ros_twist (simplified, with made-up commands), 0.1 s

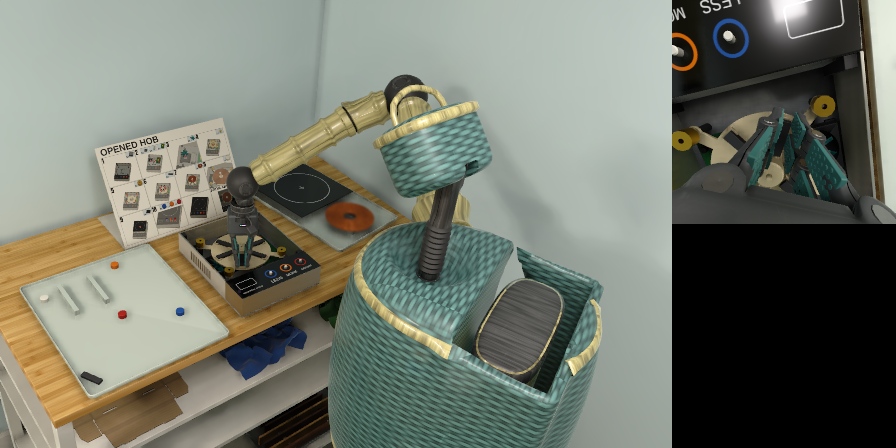R 662 -277 71, -7 7 -99, 78 63 -1, 13. Base. Camera -215 926 1233, 37 -74 -57, -86 -50 10

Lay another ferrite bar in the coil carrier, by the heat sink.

twist: {linear: {x: -0.001, y: 0.007, z: -0.016}, angular: {x: -0.25, y: -0.16, z: 0.00}}
gripper: {position: 0.009}
cmd_vel: {linear: {x: 0.000, y: 0.000}, angular: {z: 0.00}}
